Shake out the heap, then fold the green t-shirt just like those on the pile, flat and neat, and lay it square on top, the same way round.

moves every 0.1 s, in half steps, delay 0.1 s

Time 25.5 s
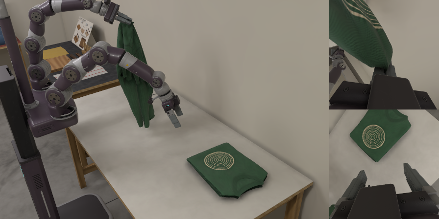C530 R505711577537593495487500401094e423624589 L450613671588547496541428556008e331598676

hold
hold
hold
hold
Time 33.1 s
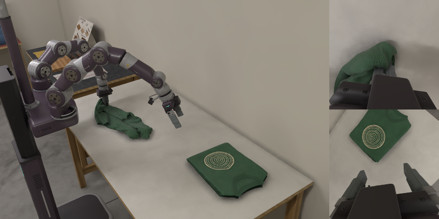C530 R505711577537593495487500401094e423624588 L378781758501600500584499554008e357662734

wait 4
L497500500500500500536
hold
hold
hold
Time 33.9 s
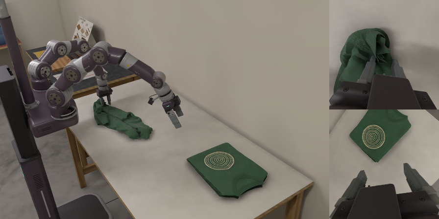C530 R505711577537593495487500401094e423624588 L378782758501600500584499554044e357663734

hold
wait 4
R460504524498488504500 L498460501498510501500
R425510547497478508500 L498424501498518501500
R410512558497474508500 L498428501500522500500
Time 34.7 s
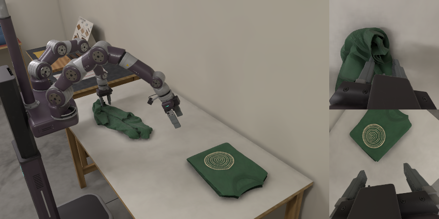C530 R500712581536593497493499400094e419620590 L378776759500600500587500550044e356656732

R411514562497474508495 L497450500500526500500
R413516565497476508500 L503470500500530500500
R418518567498476510497 L504482499500532500500
R420518567499476508500 L504486499500534500500
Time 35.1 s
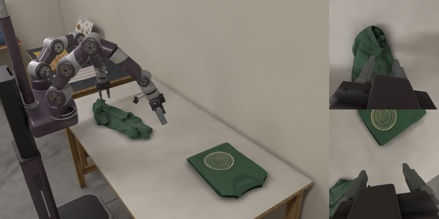C530 R481715594531595500512496401086e411613596 L378767758500600500595500531044e355650731

R419516565499478508500 L505488496500536500500
R421516564501480510500 L506490495500538500500
R426516562499480508495 L506492495499538498500
R429516562501480507500 L506492495499538498500
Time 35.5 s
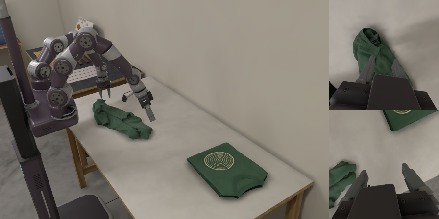C530 R463719610525597504530496405081e405610602 L380764757500600500600500500044e356648730

R432516559501480507497 L508494493500538500500
R435516557501482507500 L508494493500536500500
R435516557501482507500 L509494495500536500500
R438516557498482507500 L509494495500538500500
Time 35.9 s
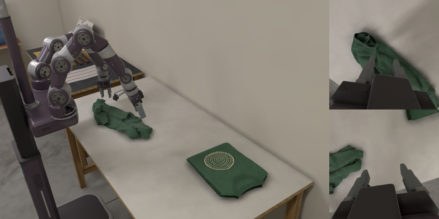C530 R449723622519598507543498410078e400609608 L382763756500600500596500472044e357648728

R440514555498482507495 L506496495500538500500
R441514554500482506500 L506496495500538500500
R441516554500482506500 L508496493499538498500
R443516553500482506500 L508498493499536498500
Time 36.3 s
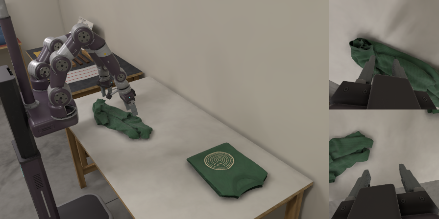C530 R437727634515599507554498416073e398609615 L384763755500600500584500446044e358647728

R445516553500482506495 L508498493500536500500
R447516552498482504500 L508498493500538500500
R447518552498482504497 L506498492500538500500
R448518550498480504500 L506500492500536500500
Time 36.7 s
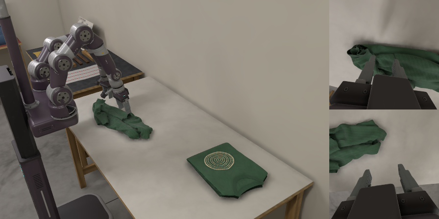C530 R427730644511599507564498423065e395611622 L385763754500600500568500427044e359647727

R450516549498480504497 L506500492500536500500
R450516549498482507500 L508502493500538500500
R450516549500482506497 L506502495499538498500
R451518548498482504500 L505502493499538498500
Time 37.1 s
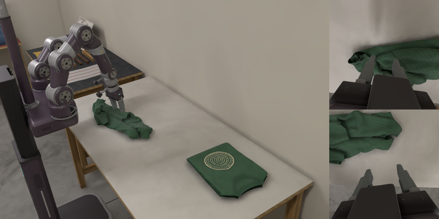C530 R417734655507600506574499433059e392613631 L387763753499600500544500410044e360648726

R453518546497482503497 L505504490500536500500
R454516545498482504500 L506504492500536500500
R457516542498482504497 L506504492500538500500
R457518542498482504500 L508504491500538500500
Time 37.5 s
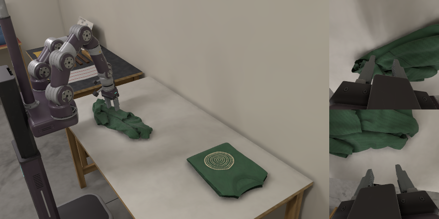C530 R408737665504600504582499443053e389617639 L389765752499600500518500402044e361649725

R459518541498482504497 L508506491500538500500
R460516540497482503500 L506506492500538500500
R462516541498482501497 L506506492500536497500
R463518540500482503500 L506508492500536497500
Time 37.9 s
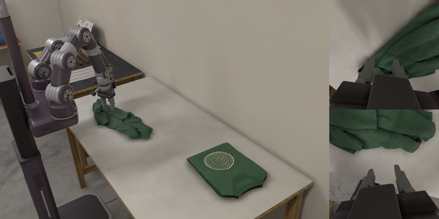C530 R399741674502600502589499455047e385621647 L390766750499600500488500401044e363651725

R465516539500482503497 L506508492500538500500
R468516536497482503500 L508508491500538500500
R471516533497484503500 L508508491500534500500
R483510520500490503500 L505504493500522500500
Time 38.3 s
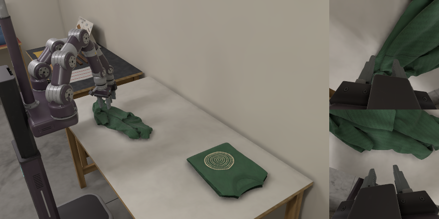C530 R392746683500600499595499468044e381626653 L392769749500600500461500408044e364653724

R494502505
R497498497502500499500
R499498496
hold
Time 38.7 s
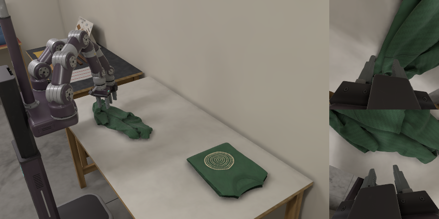C530 R391747684500600500595500470044e380627654 L392769749499600500455499411044e365653724

hold
hold
R502498496
L499498496
hold
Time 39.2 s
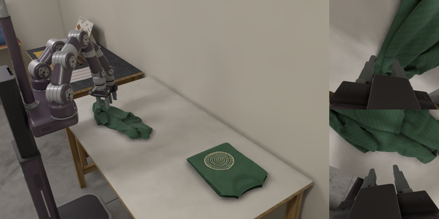C530 R391746684500600500595500470044e381627654 L392769749500600500455499411044e364653724

hold
hold
L496514493500504500497
L491530487502506499500
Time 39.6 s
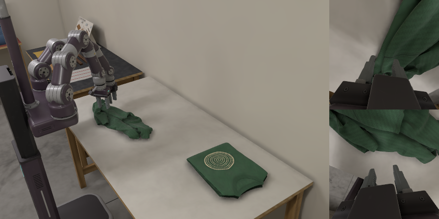C530 R391746684500600500595500470044e381627654 L392770748499600500454499411040e365654724

L488538484502508499500
L488536486502508499500
L492526491
L496518493500502500500
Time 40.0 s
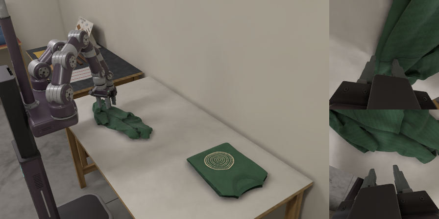C530 R391746684500600500595500470044e381627654 L390778746500600500450500413041e366659724

L499514496
L500512497
L500514497
L500512497500500500497
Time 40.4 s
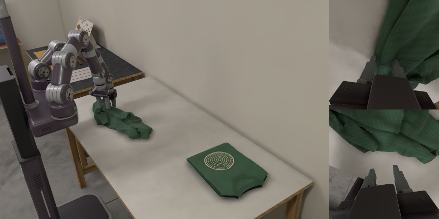C530 R391746684500600500595500470044e381627654 L390782745500600500450500414041e366663725

L497506497
hold
hold
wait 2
L500500497502500499503
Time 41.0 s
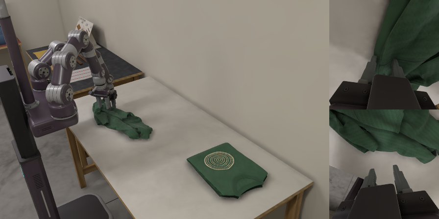C530 R391746684500600500595500470044e381627654 L390783745500600500450500414038e366663725

hold
hold
L499498498500500500497
hold
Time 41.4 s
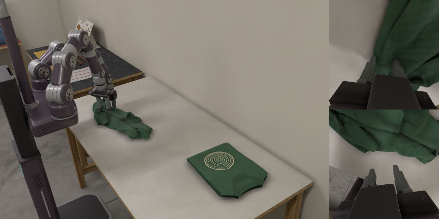C530 R391746684500600500595500470044e381627654 L390783745500600500450500414039e366663725

hold
hold
L499500498500500500494
hold
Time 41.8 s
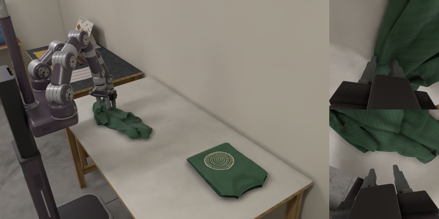C530 R391746684500600500595500470044e381627654 L390783745500600500450500414032e366663725

hold
L500498500501500502492
hold
L500500497
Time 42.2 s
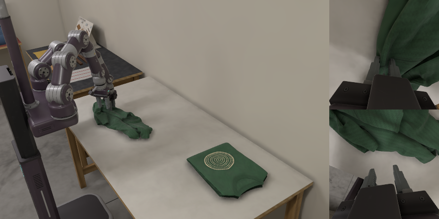C530 R391746684500600500595500470044e381627654 L390783745500600500450500414024e366663725

L500500497502500499492
hold
hold
L499500498500500500492
